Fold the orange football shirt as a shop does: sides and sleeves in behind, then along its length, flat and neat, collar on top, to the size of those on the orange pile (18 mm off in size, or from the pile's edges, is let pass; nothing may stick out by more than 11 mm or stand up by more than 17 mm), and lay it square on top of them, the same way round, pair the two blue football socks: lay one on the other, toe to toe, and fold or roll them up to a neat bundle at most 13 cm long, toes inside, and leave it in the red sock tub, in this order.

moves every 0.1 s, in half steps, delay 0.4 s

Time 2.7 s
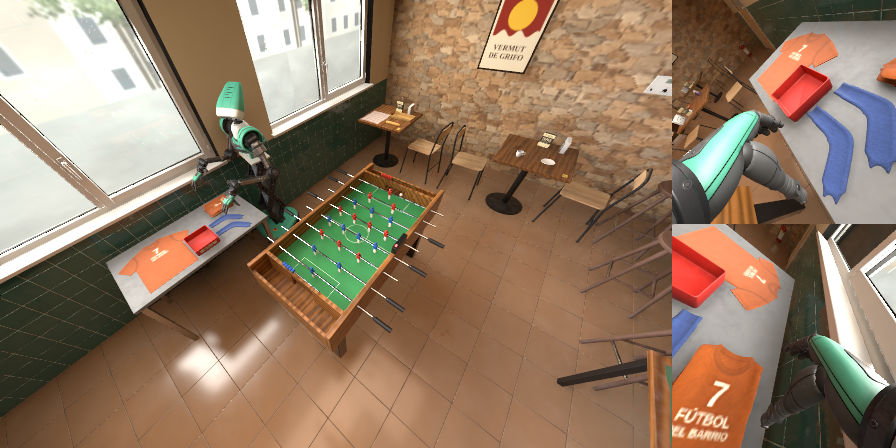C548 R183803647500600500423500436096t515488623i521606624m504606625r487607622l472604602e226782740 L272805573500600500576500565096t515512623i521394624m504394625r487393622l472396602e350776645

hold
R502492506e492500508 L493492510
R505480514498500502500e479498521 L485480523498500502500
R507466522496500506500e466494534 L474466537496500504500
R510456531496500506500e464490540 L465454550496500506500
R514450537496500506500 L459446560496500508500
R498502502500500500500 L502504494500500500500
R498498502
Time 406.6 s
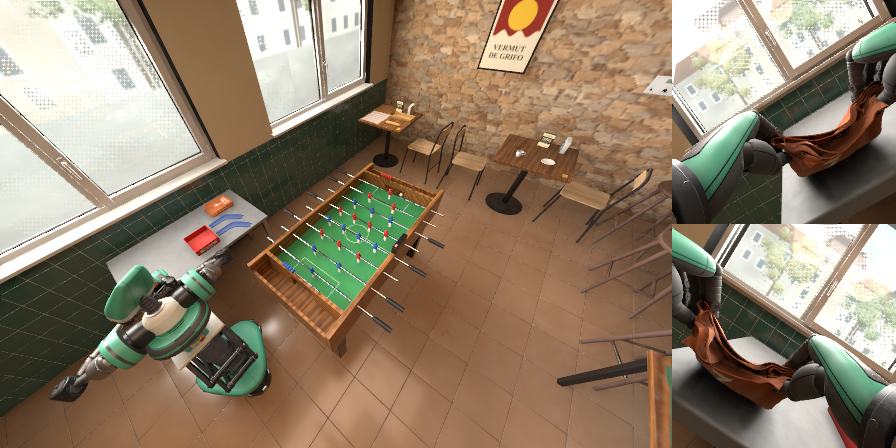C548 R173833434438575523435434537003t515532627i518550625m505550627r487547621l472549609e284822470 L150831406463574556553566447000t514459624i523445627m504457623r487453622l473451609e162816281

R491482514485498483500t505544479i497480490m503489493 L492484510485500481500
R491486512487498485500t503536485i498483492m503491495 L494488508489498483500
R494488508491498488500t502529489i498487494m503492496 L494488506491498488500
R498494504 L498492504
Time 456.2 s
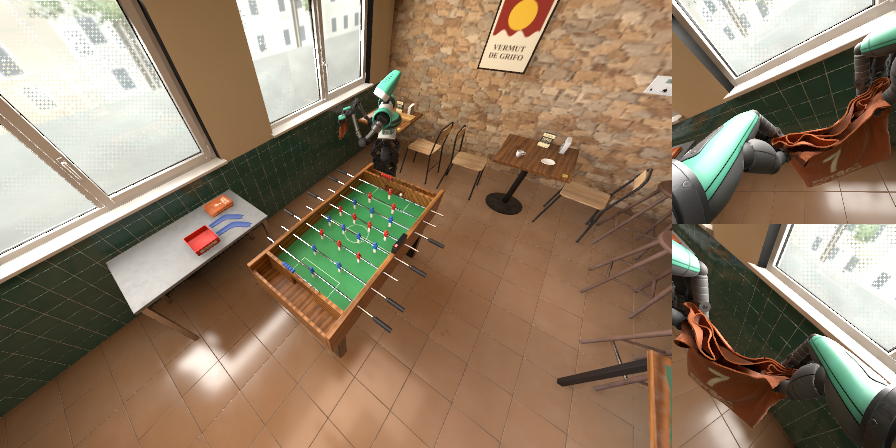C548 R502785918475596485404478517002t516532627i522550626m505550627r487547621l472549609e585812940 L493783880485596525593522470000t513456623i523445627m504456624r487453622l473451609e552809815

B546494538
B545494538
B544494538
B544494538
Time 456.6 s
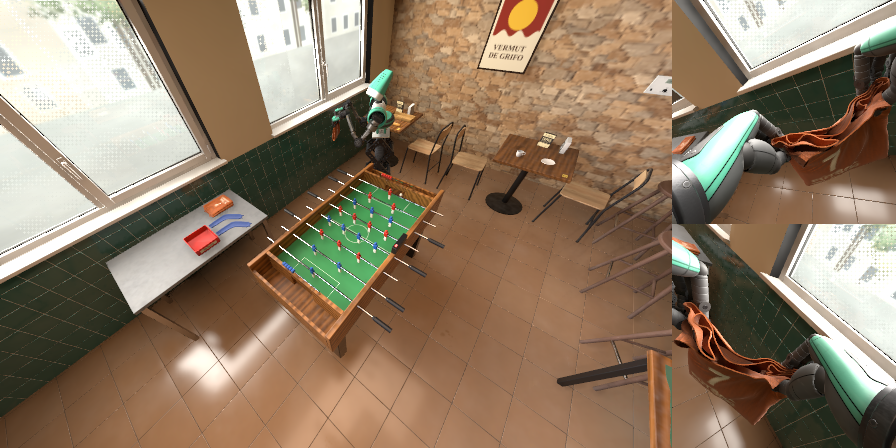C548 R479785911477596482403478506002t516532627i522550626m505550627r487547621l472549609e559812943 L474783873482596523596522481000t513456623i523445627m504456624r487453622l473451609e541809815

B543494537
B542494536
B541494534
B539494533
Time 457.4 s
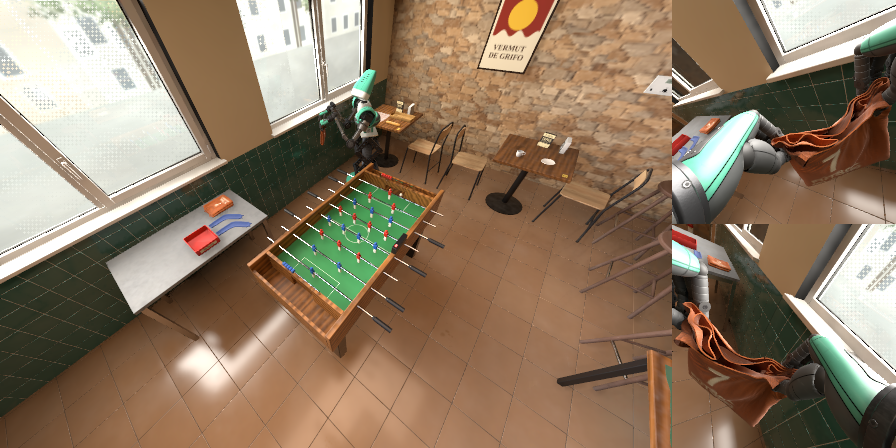C548 R438785892482596477404478485002t516532627i522550626m505550627r487547621l472549609e509812940 L441783853478596519597522502000t513456623i524445627m504456624r487453622l473451609e519809811

B529496524
B526496522
B522496519
B519497517
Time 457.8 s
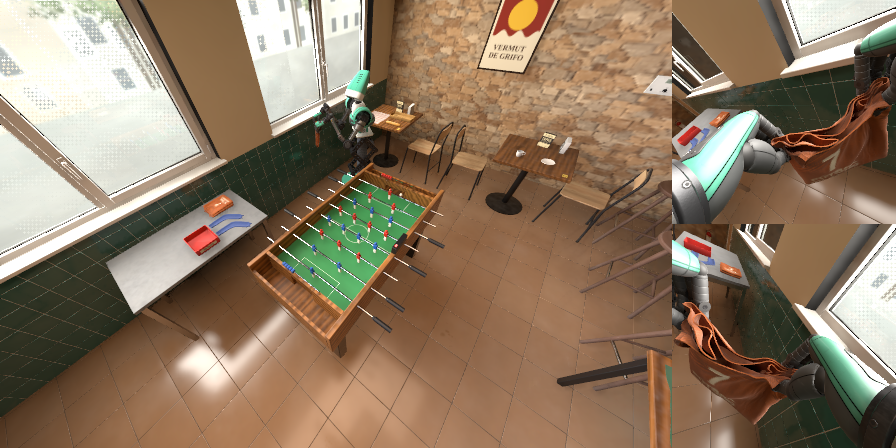C548 R423785881484596476405478476002t516532627i522550626m505550627r487547621l472549609e490812935 L430783843476596517597522510000t513456623i524445627m504456624r487453622l473451609e511809808

B517497514
B514498512
B510498509
B507499506
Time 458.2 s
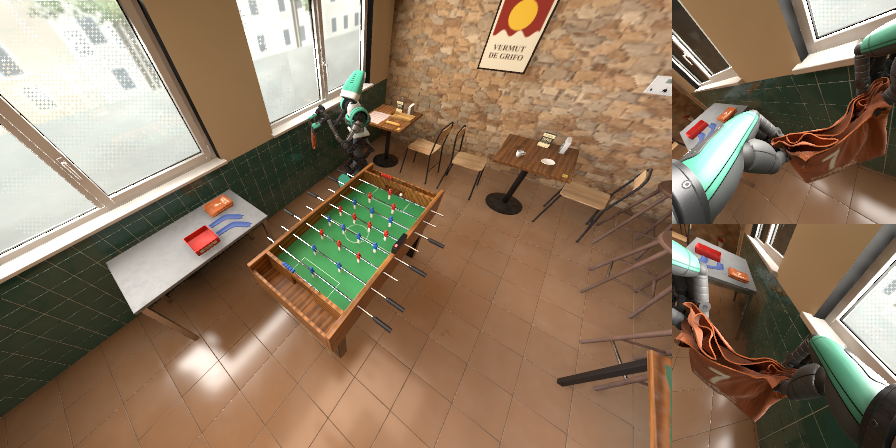C548 R413785874485596475407478471002t516532627i522550626m505550627r487547621l472549609e477812931 L422783836475596516596522516000t513456623i524445627m504456624r487453622l473451609e506809805

hold
B502500501
B503500502
B507500505
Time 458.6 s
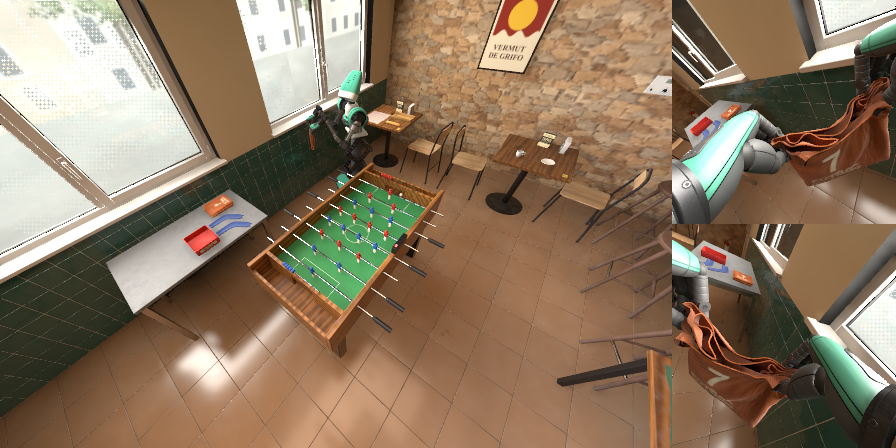C548 R409785869486596475408478468002t516532627i522550626m505550627r487547621l472549609e471812929 L419783832475596515596522519000t513456623i524445627m504456624r487453622l473451609e503809804

B511500507
B516499510
B519499512
B522500514
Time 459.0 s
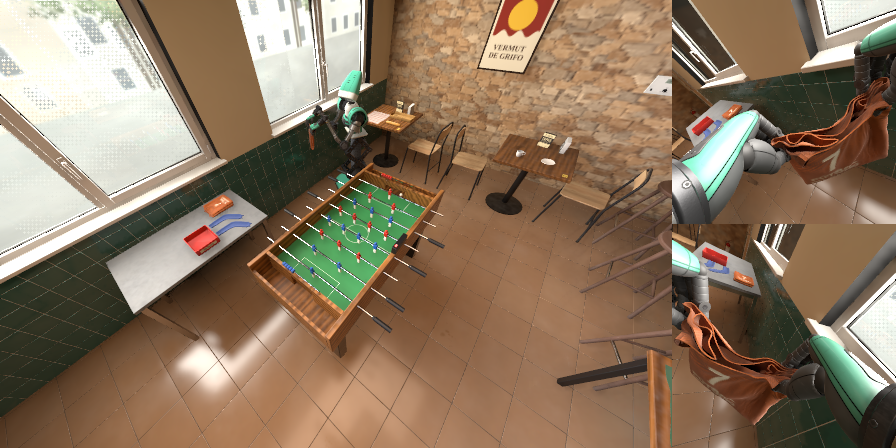C548 R408785868486596474408477468002t516532627i522550626m505550627r487547621l472549609e469812928 L419783831474596515595523520000t513456623i524445627m504456624r487453622l473451609e502809803

B525500516
B528500518
B531500520
B534500521
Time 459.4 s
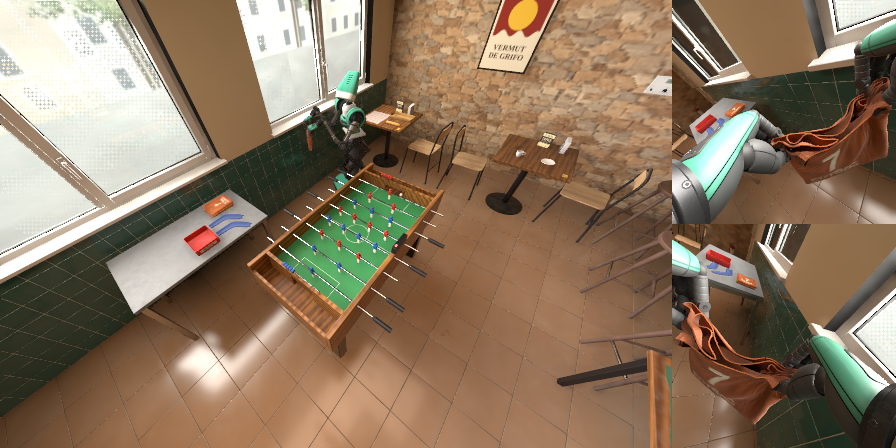C548 R402785863487596474409478465002t516532627i522550626m505550627r487547621l472549609e463812926 L413783826474596514595522522000t513456623i524445627m504456624r487453622l473451609e499809801

B537499523
B539499524
B540500526
B541500527
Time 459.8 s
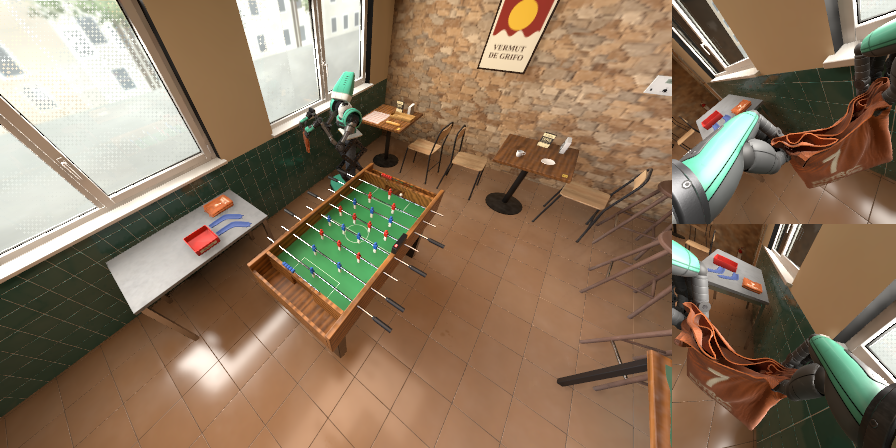C548 R390785851488596473411478459002t516532627i522550626m505550627r487547621l472549609e445812916 L404783815473596512593522528000t513456623i524445627m504456624r487453622l473451609e490809795

B543500527
B544500527
B544500528
B544500529
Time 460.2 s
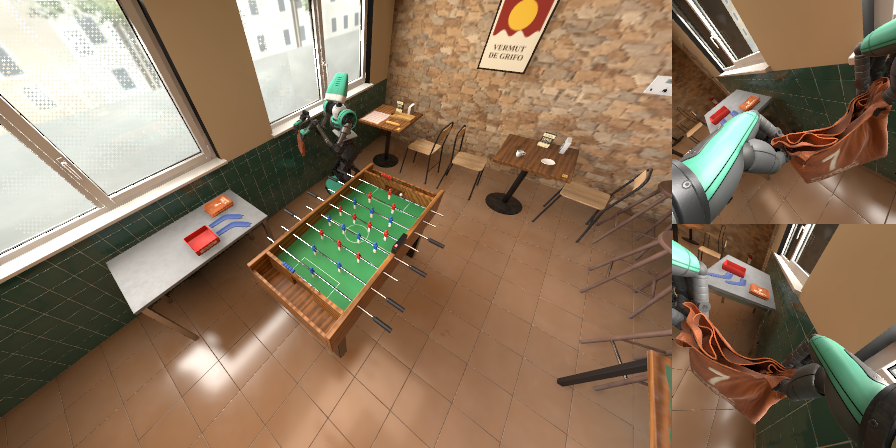C548 R376785835490596472415478453002t516532627i522550626m505550627r487547621l472549609e426812905 L393783801473596510591522535000t513456623i524445627m504456624r487453622l473451609e480809787

B544500528
B543500527
B542500527
B541500527
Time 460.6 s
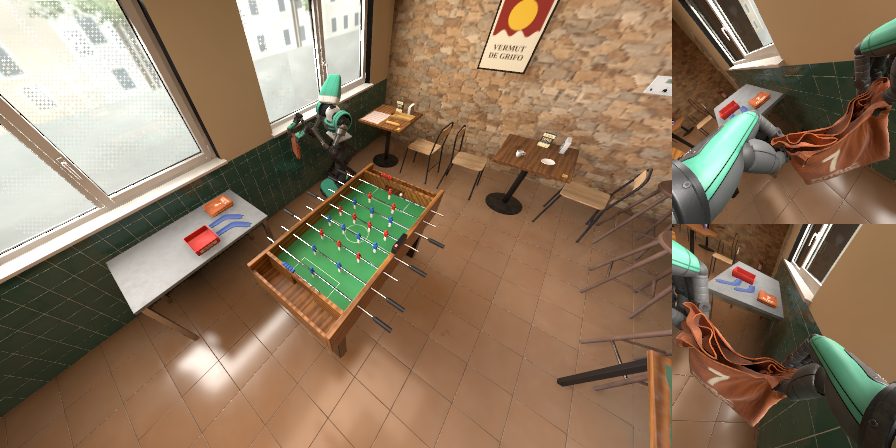C548 R362785817493596472419478446002t517532627i522550626m505550627r487547621l472549609e407812891 L382783784472596508588522543000t513456623i524445627m504456624r487453622l473451609e470809778

B540500525
B538500524
B536500523
B533499521
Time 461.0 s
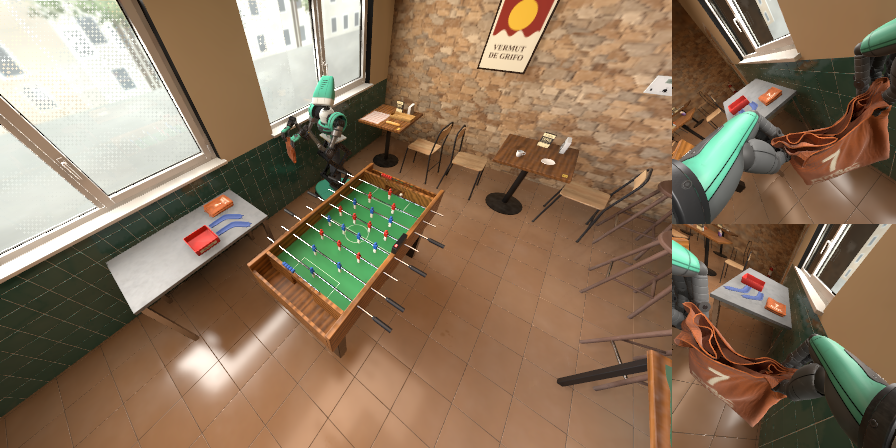C548 R351785798495596471424478439002t517532627i522550626m505550627r487547621l472549609e389812875 L373783767471596506584522550000t513456623i524445627m504456624r487453622l473451609e462809768

B531499519
B528500518
B524500516
B521500513
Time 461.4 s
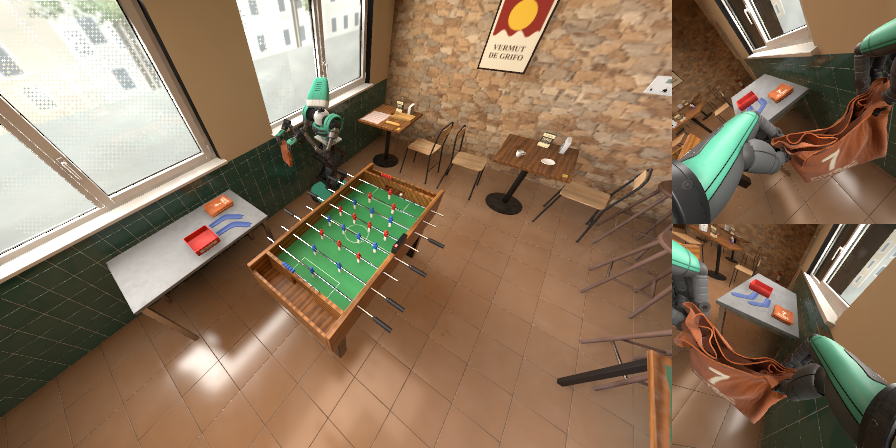C548 R342785781497596471428478434002t517532627i522550626m505550627r487547621l472549609e375812861 L366783751471596504580522555000t513456623i524445627m504456624r487453622l473451609e455809759

B518500511
B514500509
B510499507
B506499504
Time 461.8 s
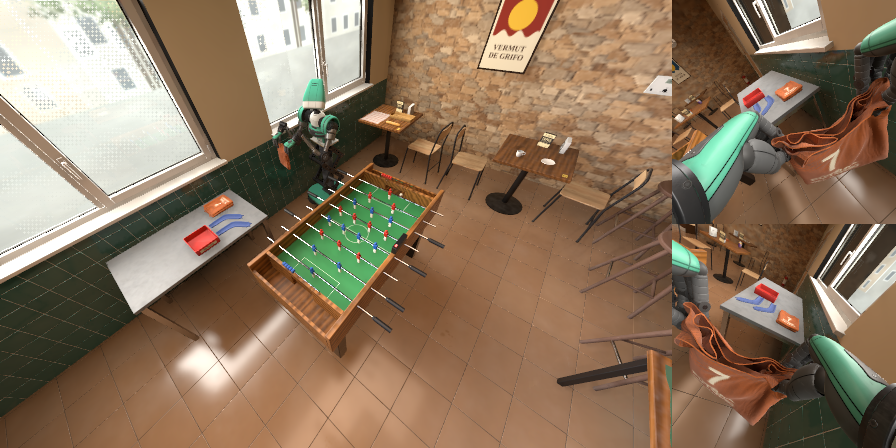C548 R337785770498596471431478431002t517532627i522550626m505550627r487547621l472549609e366812851 L362783741471596502578522559000t513455623i524445627m504456624r487453622l473451609e450809753

hold
B502501500
B505501500
B509501500
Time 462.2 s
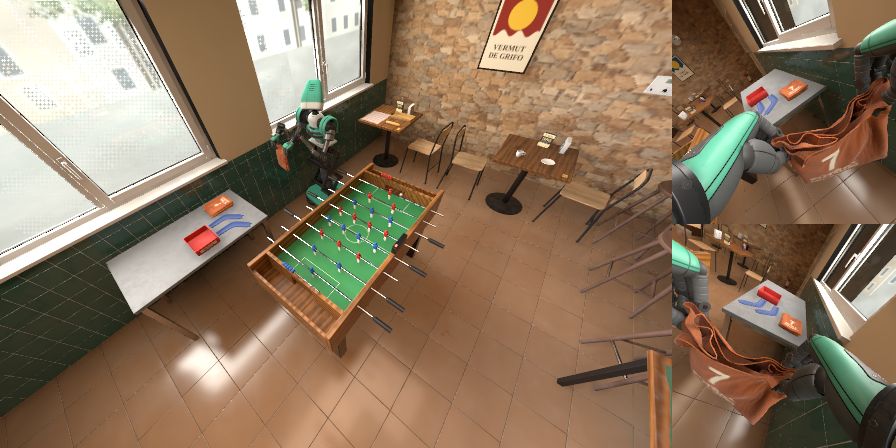C548 R334785764499596471433478429002t517532627i522550626m505550627r487547621l472549609e362812846 L361783736471596502576522561000t513455623i524445627m504456624r487453622l473451609e449809750

Rt501531488i497485494 B513501500
Rt502535485i497483492m500489494 B518501501
Rt501529489i498486494m500491495 B521501501
B524502501
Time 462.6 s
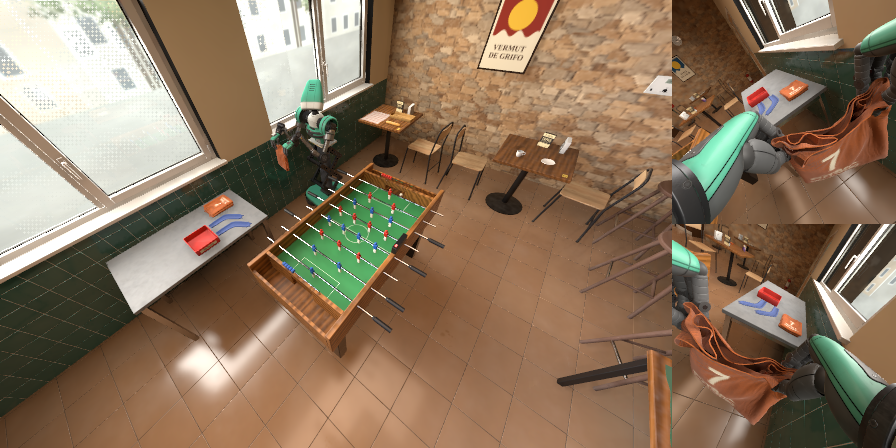C548 R334785763499596471433477429002t517532627i522550626m505550627r487547621l472549609e361812845 L360783735470596501576523561000t513455623i524445627m504456624r487453622l473451609e447809748

B527503500
Ri493489495 B530503500
B532503501
B535503501
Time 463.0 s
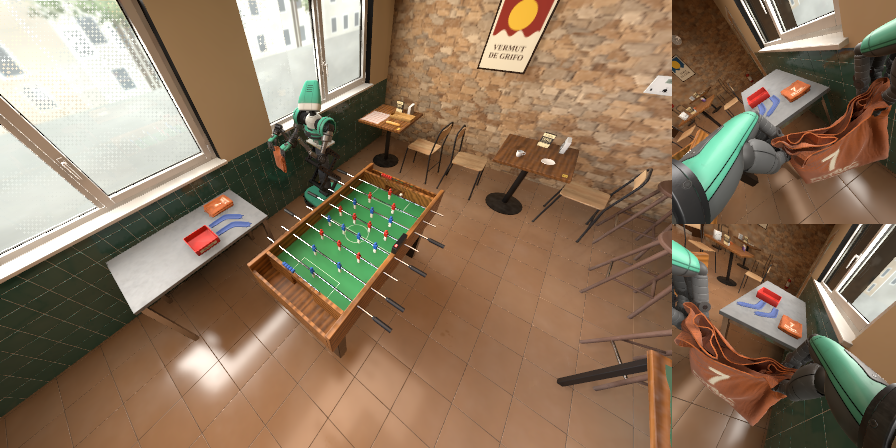C548 R329785758499596471433478429002t517532627i525549625m506550627r487547621l472549609e357812840 L355783730471596502576522561000t513455623i524445627m504456624r487453622l473451609e443809744

B538503501
B539503501
B541503501
Rm499491496 B542503501
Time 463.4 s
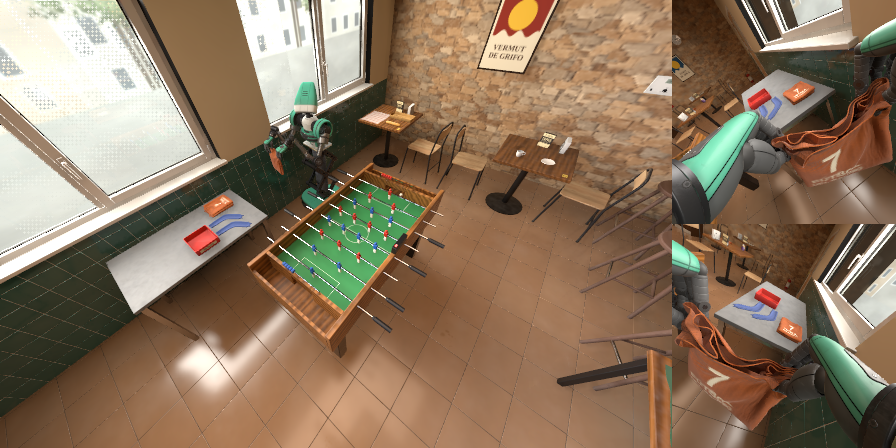C548 R320785748499596471433478429002t516533626i524550626m505550627r487547621l472549609e348812831 L347783719471596501576522561000t513455623i524445627m504456624r487453622l473451609e435809734

B543504501
B544504501
Ri496486494 B545504501
B544503501
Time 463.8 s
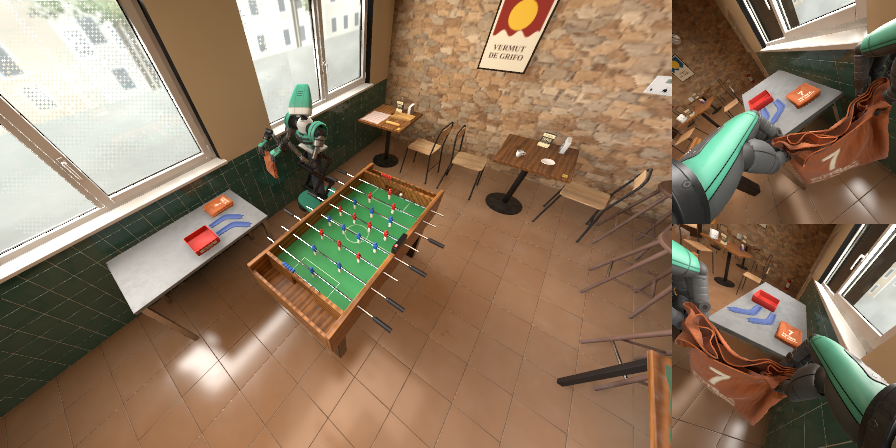C548 R307785733499596471433478429002t516533626i524550626m505550627r487547621l472549609e334812815 L334783705471596501576522561000t513455623i524445627m504456624r487453622l473451609e421809719

B543504501
Ri493489495 B543504501
B542504501
B540503501
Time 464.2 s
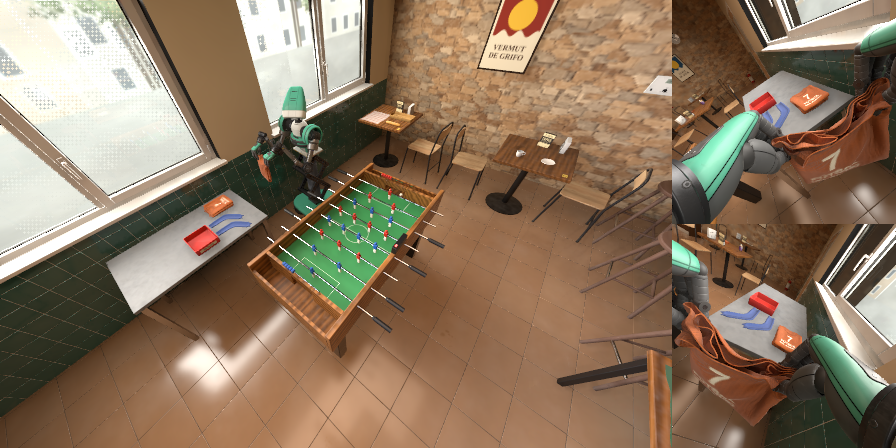C548 R295785718499596471434478429001t516533626i527549625m503550627r487547621l472549609e321812800 L321783690471596501576522562000t513455623i524445627m504456624r487453622l473451609e409809705

Ri497486494 B539503501
B537503501
B534503501
B531502501
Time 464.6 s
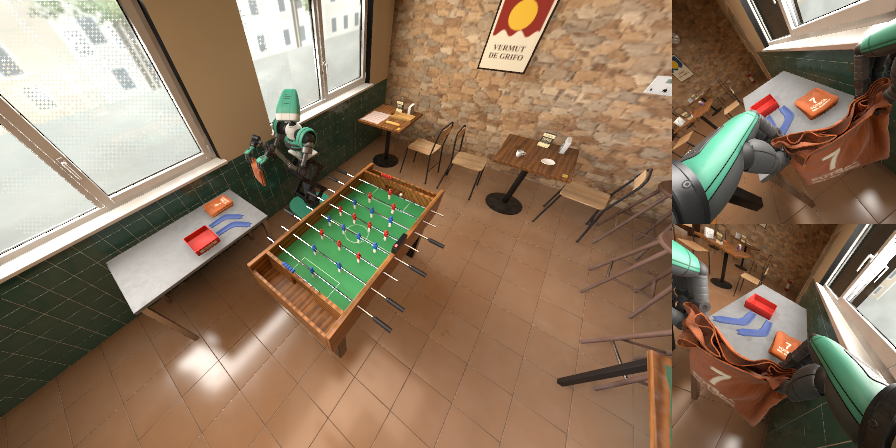C548 R283785704499596471434478428001t515534626i522551626m503549627r487547621l472549609e309812786 L309783676471596501575522562000t513455623i524445627m504456624r487453622l473451609e397809691

B529502501
Ri494488495 B526502501
B523502500
B519502500
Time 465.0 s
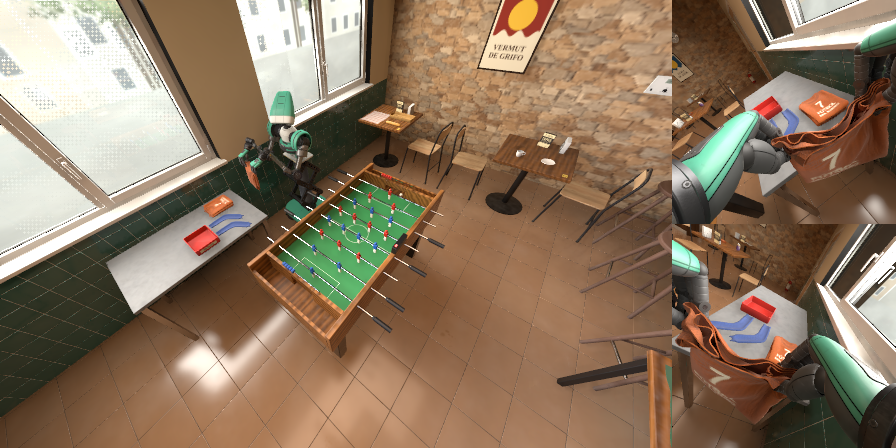C548 R273785693499596471434478428001t515533626i525549625m503550627r487547621l472549609e299812775 L300783665471596501575522562000t513455623i524445627m504456624r487453622l473451609e387809680

Ri499486494 B515502500
B512501501
B508500501
B504500500
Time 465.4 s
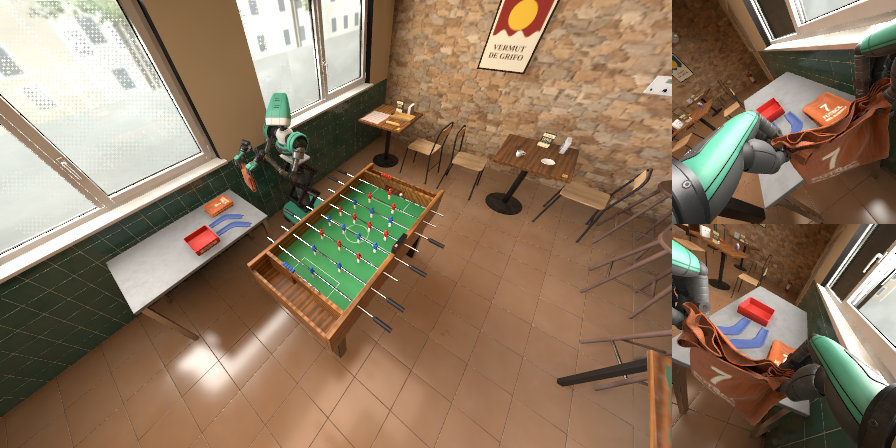C548 R267785686500596471434478428001t514534626i520551626m503549627r487547621l472549609e294812769 L293783658471596501575522562000t513455623i524445627m504456624r487453622l473451609e382809674

Ri493489495
hold
Ri494488495
Ri499485494
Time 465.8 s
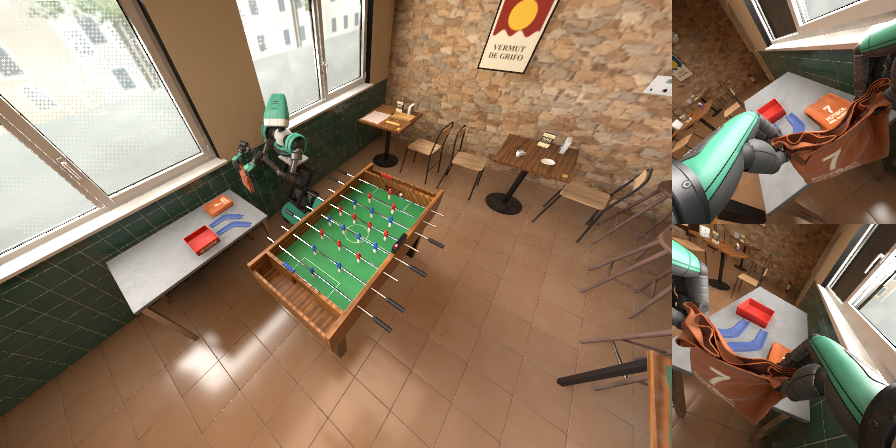C548 R264785682500596471434478428001t515533626i527548625m503550627r487547621l472549609e290812764 L291783654471596501575522562000t513455623i524445627m504456624r487453622l473451609e378809670

hold
Rt503527490
Ri494489495
hold
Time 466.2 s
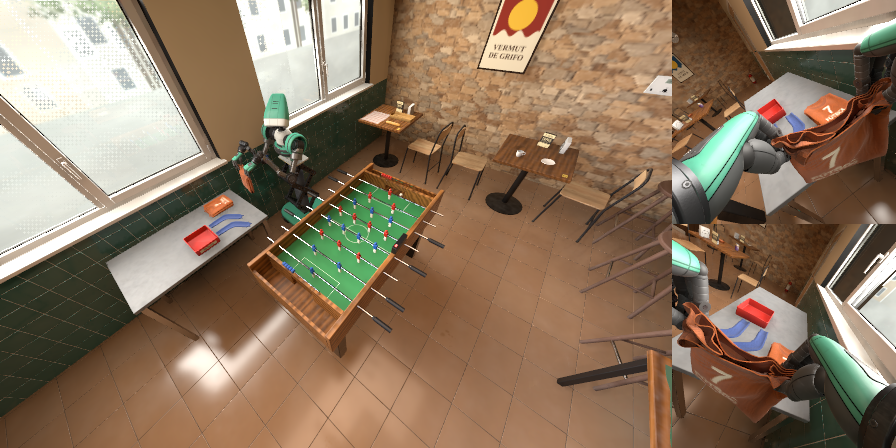C548 R264785683499596471434478428001t514534626i521551626m503549627r487547621l472549609e290812765 L291783655471596501575522562000t513455623i524445627m504456624r487453622l473451609e378809670

hold
Ri496488495
hold
hold
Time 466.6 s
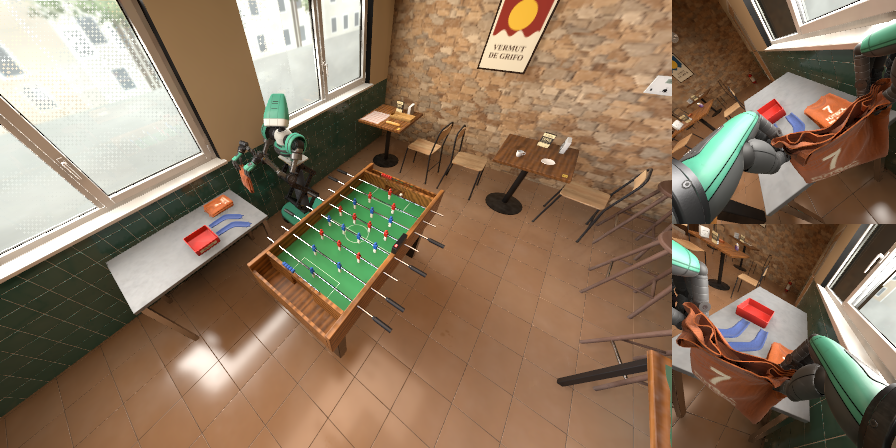C548 R264785683499596471434478428000t514534626i524549625m503550627r487547621l472549609e290812765 L291783655471596501575522562000t513455623i524445627m504456624r487453622l473451609e378809670

hold
hold
hold
R498504508e493502512 L498504508
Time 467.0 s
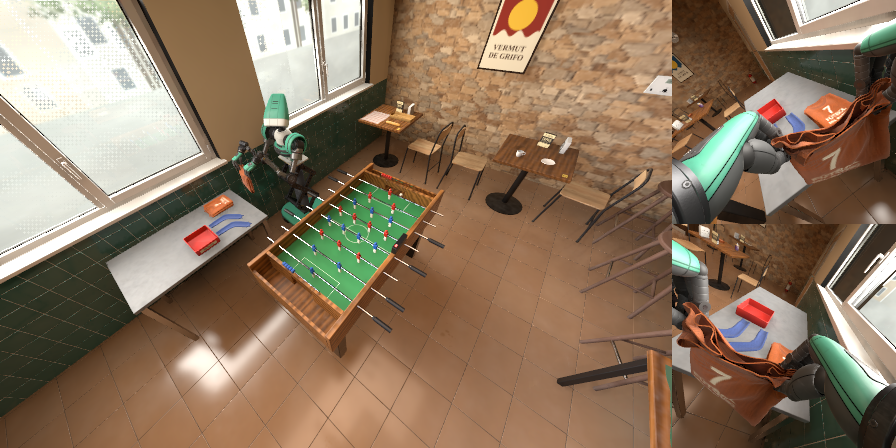C548 R264785683499596471434478428000t515534626i525549625m503550627r487547621l472549609e290812765 L291783655471596501575522562000t513455623i524445627m504456624r487453622l473451609e378809670

R493508516500498500500e487502525 L495510518500498500500
R489514523502498498500e478500537 L493514526502498498500
R487516527502498498500e474498547 L490514530502498498500e502500498
R486520529502496498500e475500555 L488520533502496498500e509496488
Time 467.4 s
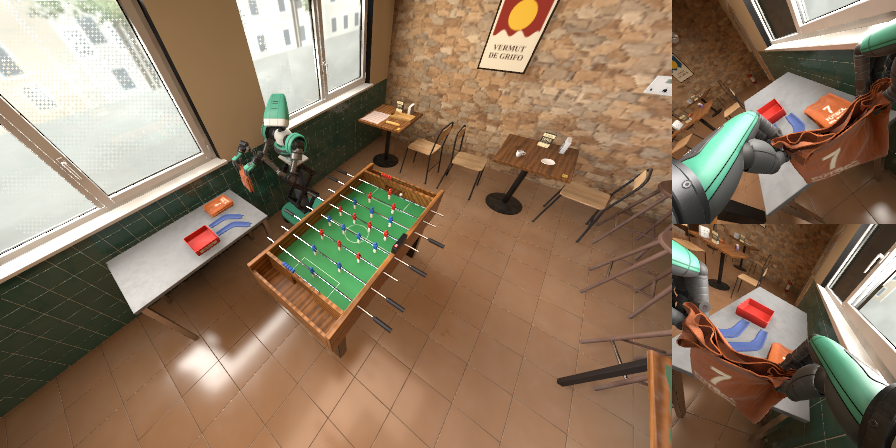C548 R264785683499596471434478428000t515534626i525549625m503550627r487547621l472549609e290812765 L291784655471596501575522562000t513455623i524445627m504456624r487453622l473451609e378809670

R484520533e487504551 L488522535502496498500e504500496
R484522537502496498500 L488524539502496498500
R482526539502496498500 L488526543502496498500
R480526541502494498500 L486526545502496498500e496502506
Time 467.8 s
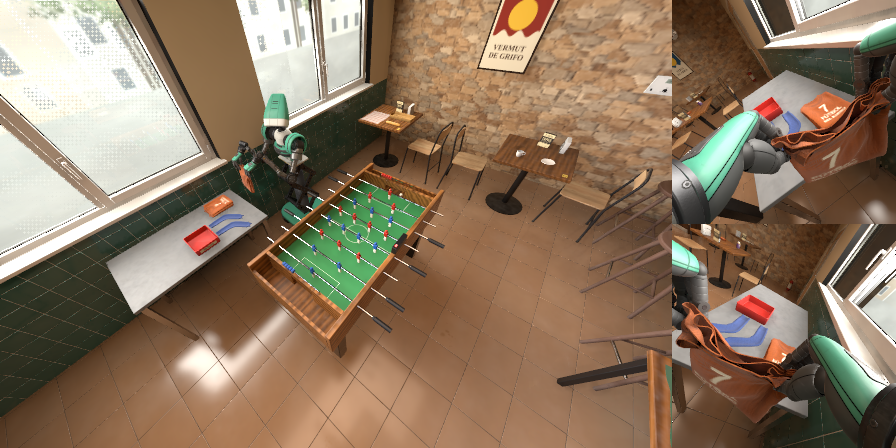C548 R261789689501596472435479427000t515534626i525549625m503550627r487547621l472549609e285812775 L288787661472596502574521564000t513455623i524445627m504456624r487453622l473451609e379809670

R480526543502494498500 L484526547502496498500e496494496
R480528543502496498500 L484528545502494496500e492498502
R482526541504496498500 L486528543e490498503
R489516525502498498500 L490518530502498498500e494498500
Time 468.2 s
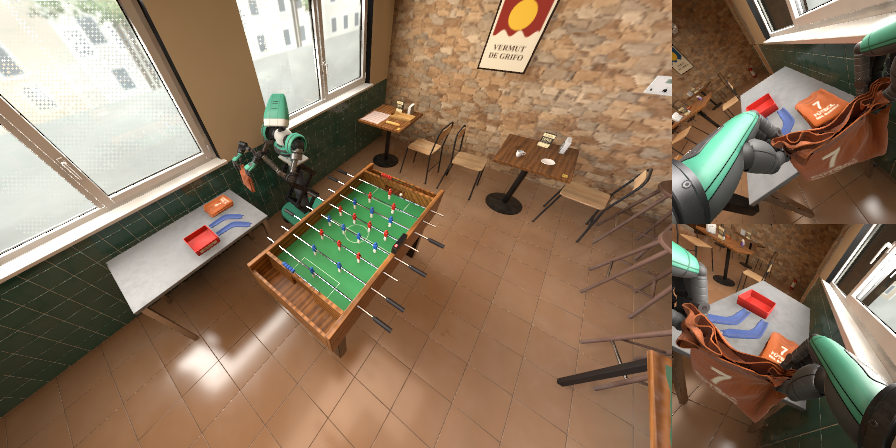C548 R258794697503596473438481424000t515534626i525549625m503550627r487547621l472549609e286814785 L286793670473596502572519566000t513455623i524445627m504456624r487453622l473451609e378811672

Le498498498
R500500500
hold
hold
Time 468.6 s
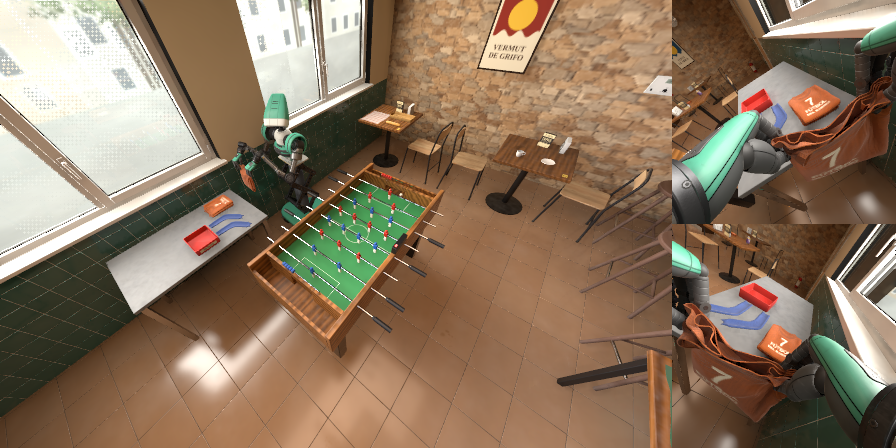C548 R254800705505597475439483422000t515534626i525549625m503550627r487547621l472549609e288815793 L282798679474597502571517569000t513455623i524445627m504456624r487453622l473451609e376810672

hold
hold
hold
hold
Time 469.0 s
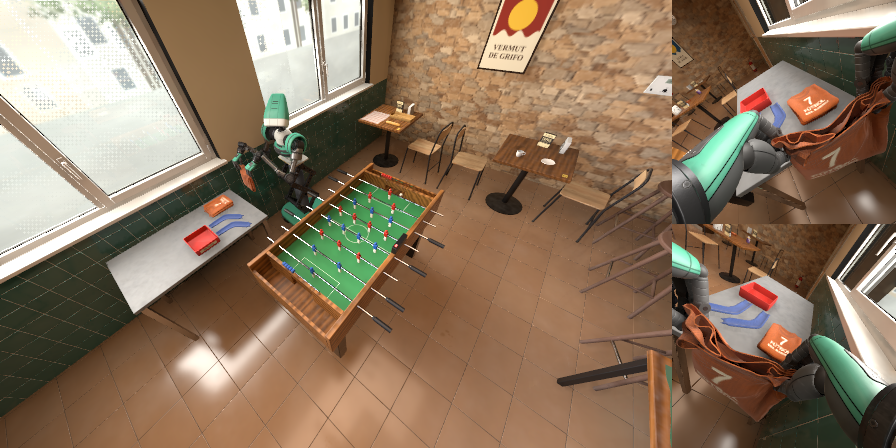C548 R254800705505597475439483422000t515534626i525549625m503550627r487547621l472549609e288815793 L282798679474597503571517569000t513455623i524445627m504456624r487453622l473451609e376810672

hold
hold
hold
hold
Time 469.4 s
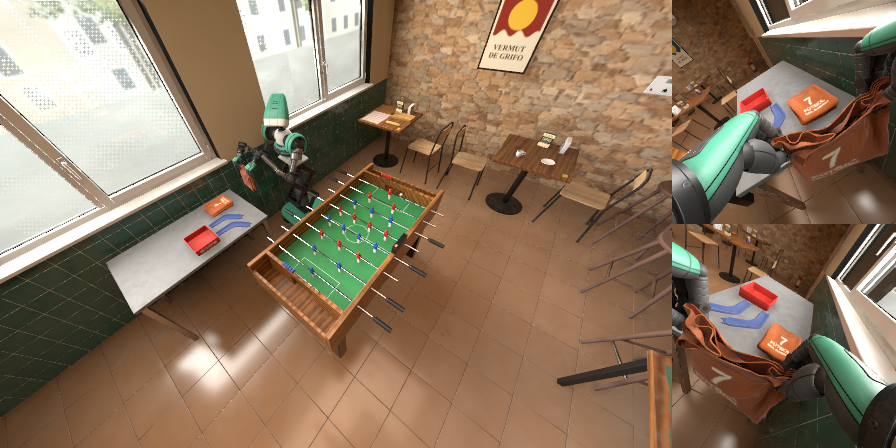C548 R254800705505597475439483422000t515534626i525549625m503550627r487547621l472549609e288815793 L282798679474597503571517569000t513455623i524445627m504456624r487453622l473451609e376810672

hold
hold
hold
hold
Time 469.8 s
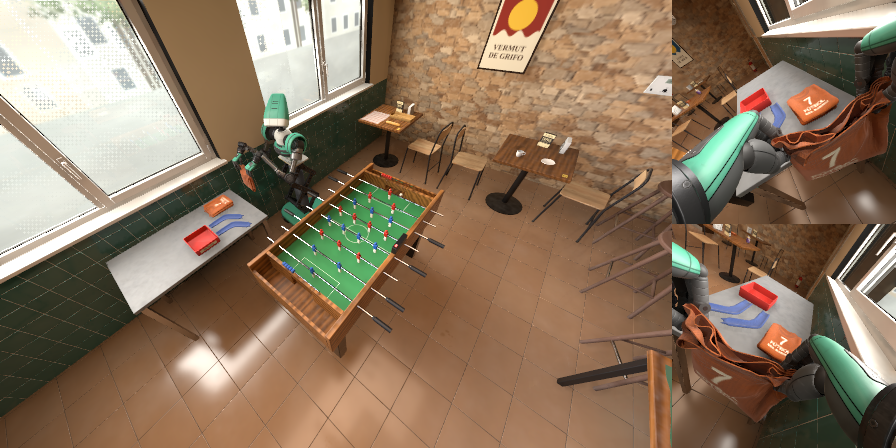C548 R254800705505597475439483422000t515534626i525549625m503550627r487547621l472549609e288815793 L282798679474597503571517569000t513455623i524445627m504456624r487453622l473451609e376810672

hold
hold
hold
hold
Re513508483
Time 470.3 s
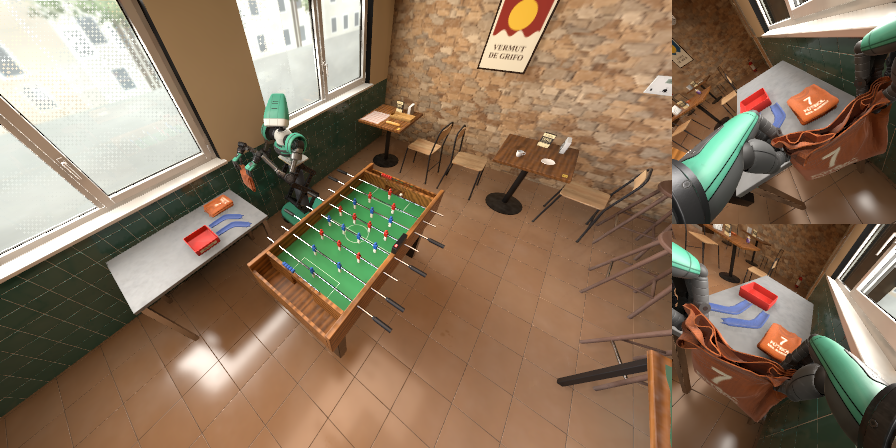C548 R254800705505597475439483422000t515534626i525549625m503550627r487547621l472549609e288815793 L282798679474597503571517569000t513455623i524445627m504456624r487453622l473451609e376810672

Re530516463
Re540520452
Re543516450
Re536512456
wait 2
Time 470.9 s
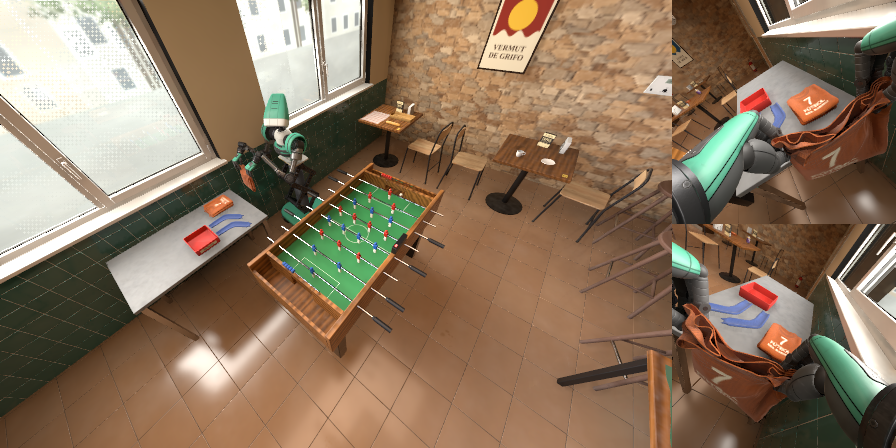C548 R254800705505597475439483422000t515534626i525549625m503550627r487547621l472549609e293818787 L282798679474597503571517569000t513455623i524445627m504456624r487453622l473451609e376810672

hold
R495506510502498502500 L497506510502498500500
R493512518504498502500e493498528 L495512522e498496498
R489518527506498504500e486496545 L490520532504496500500e499492490
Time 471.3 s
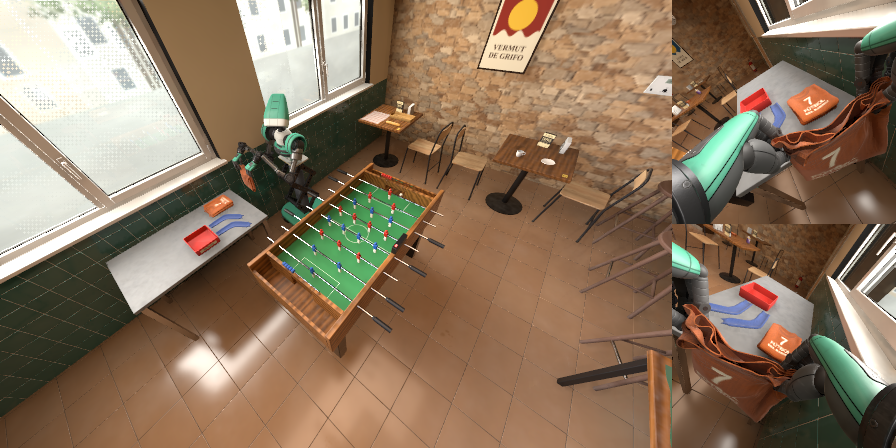C548 R254800705505597475439483422000t515534626i525549625m503550627r487547621l472549609e298820781 L282798679474597503571517569000t513455623i524445627m504456624r487453622l473451609e376810672

R484520535508498504500e492498548 L488522537504496500500e494496498
R482526539508496504500 L486528543504496500500e492498504
R482526539508496506500 L486528545506496500500e488496501
R482526539508496506500 L488528543506496500500e488500507
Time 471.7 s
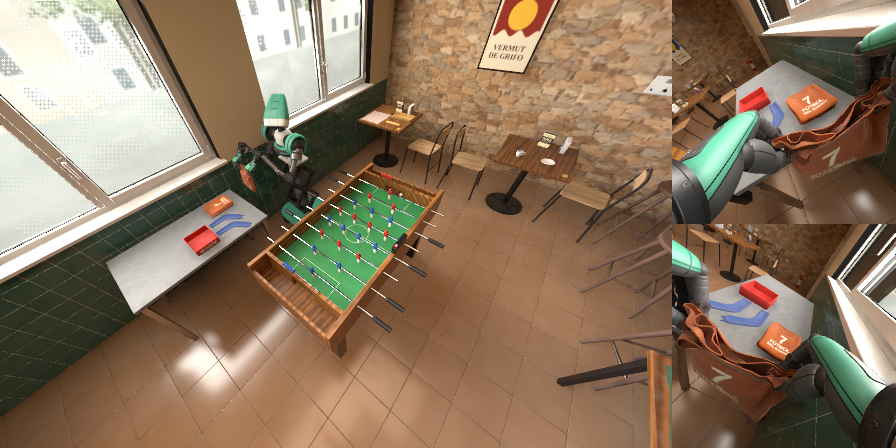C548 R253802707504597477440484422000t515534626i525549625m503550627r487547621l472549609e297819787 L282800682474597503570516570000t513455623i524445627m504456624r487453622l473451609e376809671

R484524537508496504500 L488526539504496500500
R486520531506498504500 L490520534504496500500
R489514523506498504500 L493514528
R495508512 L497508514502498500500
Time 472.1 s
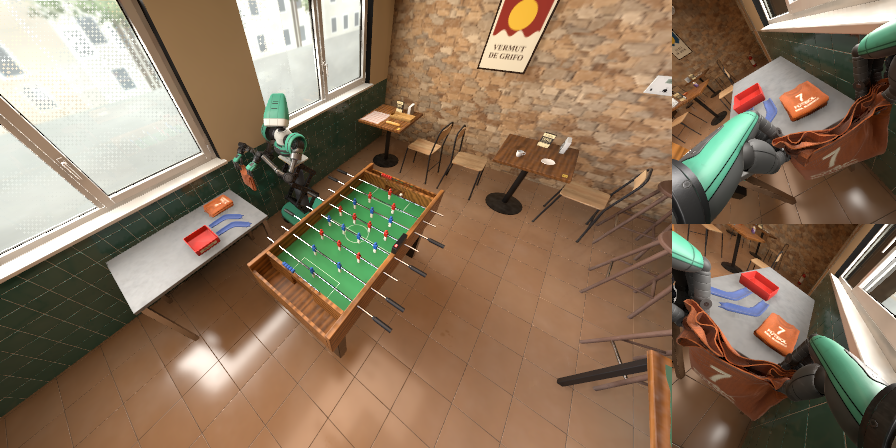C548 R249807715501598482443486419000t515534626i525549625m503550627r487547621l472549609e298820795 L278806691474596506568514572000t513455623i524445627m504456624r487453622l473451609e373809673

hold
R500500500 L500500498
R500498500
hold
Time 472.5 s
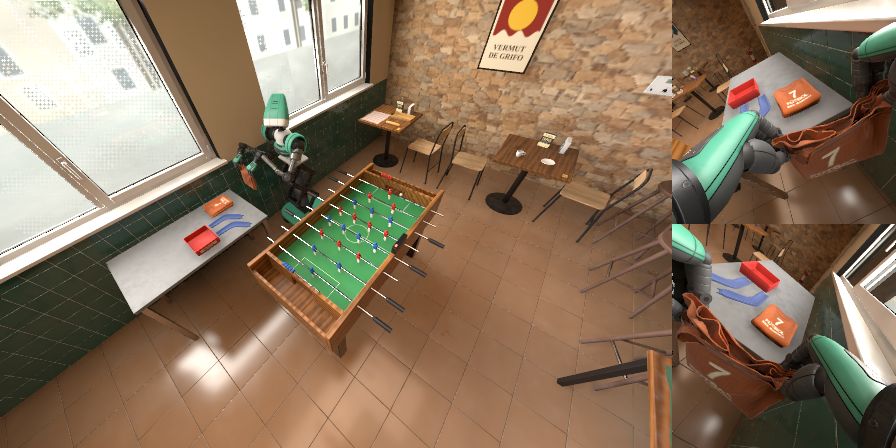C548 R246811722498599486445488418000t515534626i525549625m503550627r487547621l472549609e299820799 L276810698473596508566513574000t513455623i524445627m504456624r487453622l473451609e372810676

hold
hold
hold
hold
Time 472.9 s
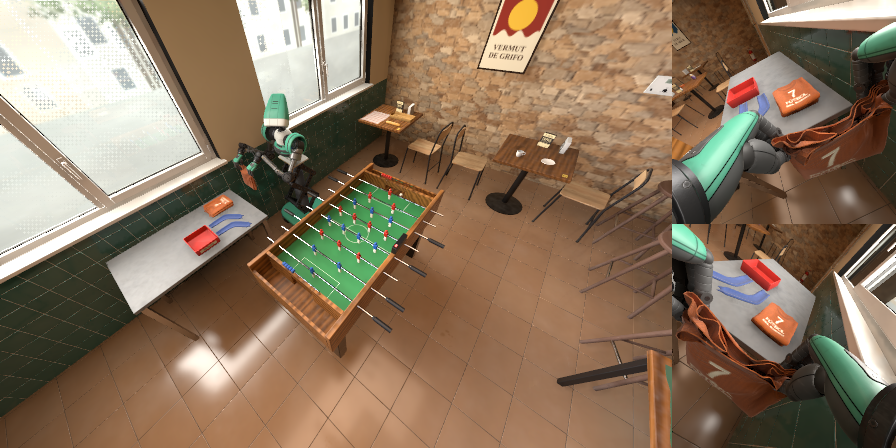C548 R246811722498599487445488418000t515534626i525549625m503550627r487547621l472549609e299820799 L276810698473596508566512574000t513455623i524445627m504456624r487453622l473451609e372810676

hold
hold
hold
hold
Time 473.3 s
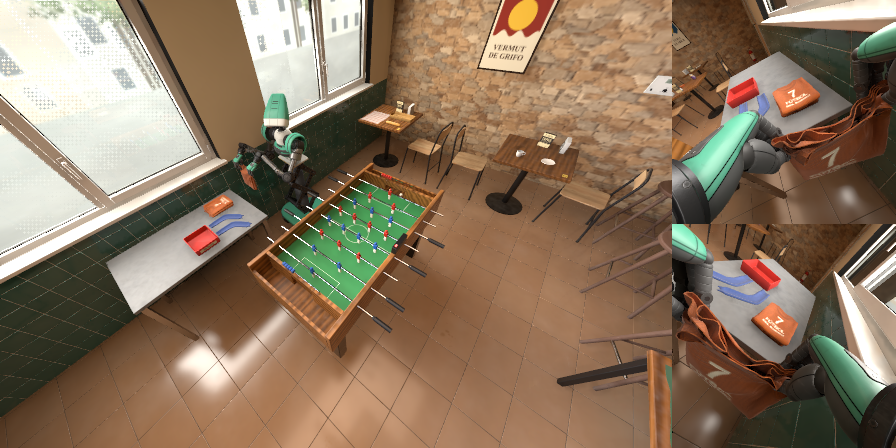C548 R246811722498599487445488418000t515534626i525549625m503550627r487547621l472549609e299820799 L276810698473596508566512574000t513455623i524445627m504456624r487453622l473451609e372810676

hold
hold
B501500500
B505500500
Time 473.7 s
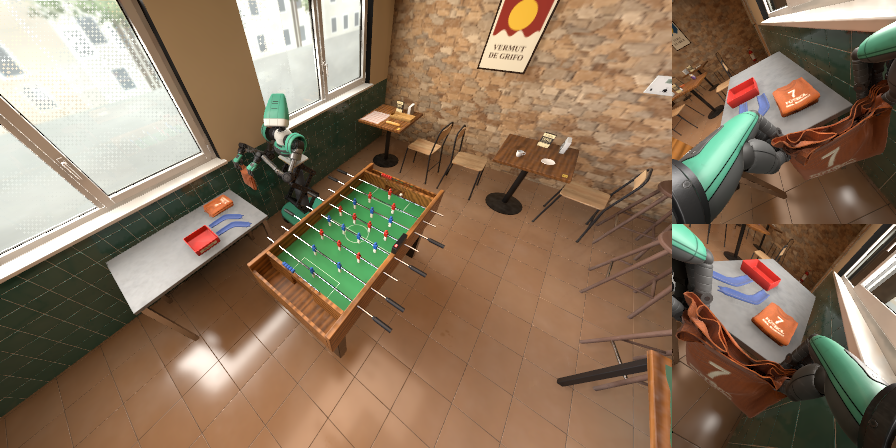C548 R246811722498599487445488418000t515534626i525549625m503550627r487547621l472549609e299820799 L276810698473596508566512574000t513455623i524445627m504456624r487453622l473451609e372810676

B511501499
B518502498
B524503498
B530503498
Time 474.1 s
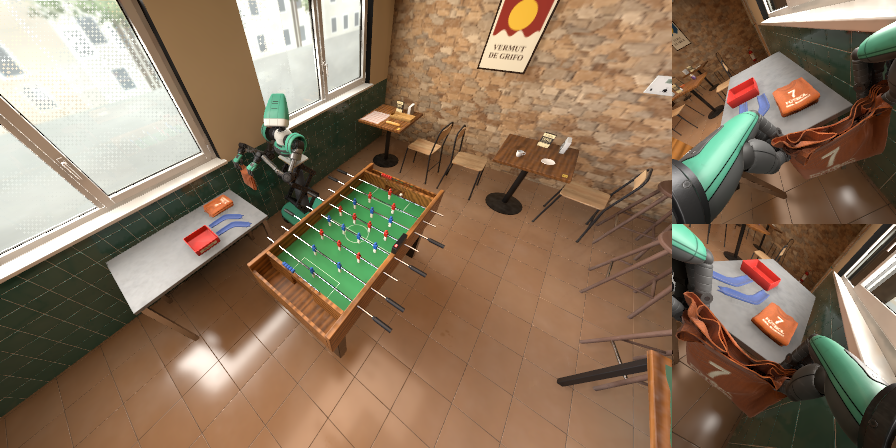C548 R246811721498599487445488418000t515534626i525549625m503550627r487547621l472549609e298820799 L276810698473596508566513574000t513455623i524445627m504456624r487453622l473451609e371810676

B535504497
B539504497
B541504497
B542504496
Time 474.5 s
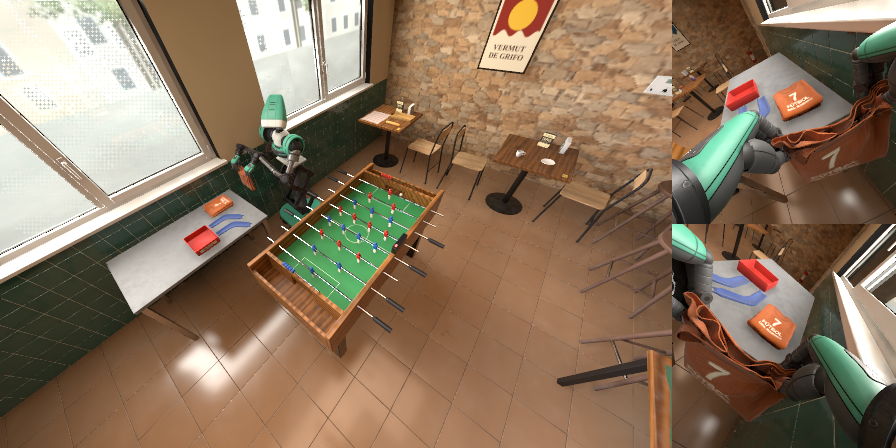C548 R239811714498599487444488418000t515534626i525549625m503550627r487547621l472549609e292820792 L269810691473596508566512574000t513455623i524445627m504456624r487453622l473451609e365810668

B542505496
B541505497
B539504497
B535504497
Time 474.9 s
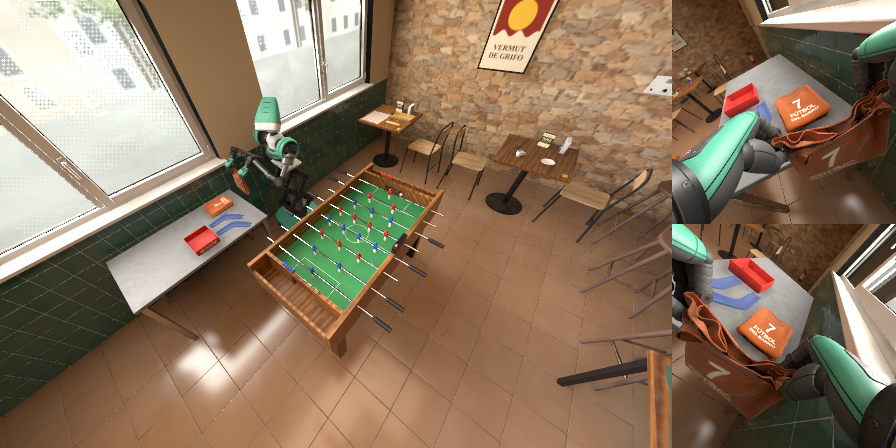C548 R227811702498599487443488418000t515534626i525549625m503550627r487547621l472549609e281820779 L257810678473596508567512573000t513455623i524445627m504456624r487453622l473451609e352810655

B530503497
B525503498
B519502498
B512501499
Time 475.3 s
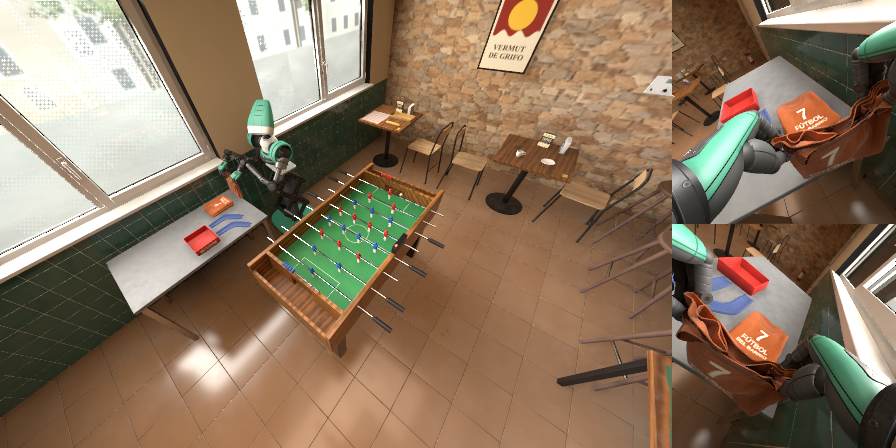C548 R216811690498599487443488419000t515534626i525549625m503550627r487547621l472549609e271820767 L245810666473596509568512573000t513455623i524445627m504456624r487453622l473451609e341810642

B505500500
hold
hold
hold
